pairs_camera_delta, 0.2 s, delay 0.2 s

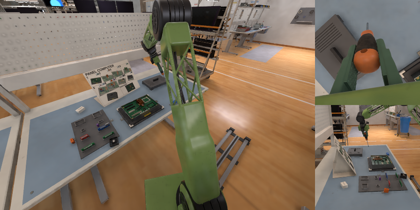R 31 -323 973, 42 62 66, 24 63 -74, 31. Base. Camera 618, 0 -75 -66

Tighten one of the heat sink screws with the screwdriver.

position x=-67 y=+34 z=-79 rotation rx=-7.6 ry=-24.4 rz=-14.4 grip=-9 | base forward=+0 left=+0 turn_left=+0.0
